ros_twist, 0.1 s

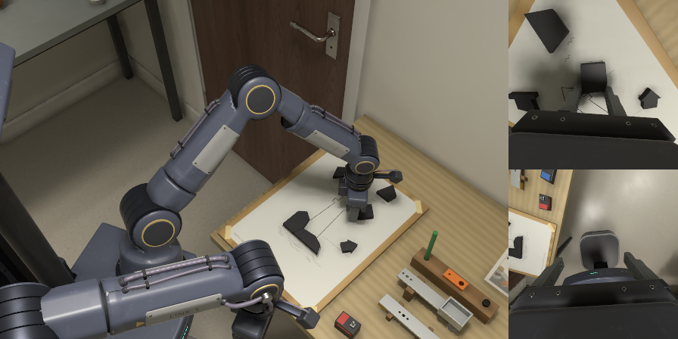R 374 47 274, 0 0 -100, 0 -100 0, 110. L 432 523 14, 0 0 -100, 24 -97 0, 42. Base. Camera 542 -274 1194, -27 55 -79, 92 38 -5

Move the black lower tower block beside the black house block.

right_twist: {linear: {x: 0.000, y: 0.000, z: 0.000}, angular: {x: 0.00, y: 0.00, z: 0.00}}
right_gripper: {position: 0.110}
left_twist: {linear: {x: 0.000, y: 0.000, z: 0.000}, angular: {x: 0.00, y: 0.00, z: 0.00}}
left_gripper: {position: 0.031}
cmd_vel: {linear: {x: 0.000, y: 0.000}, angular: {z: 0.00}}
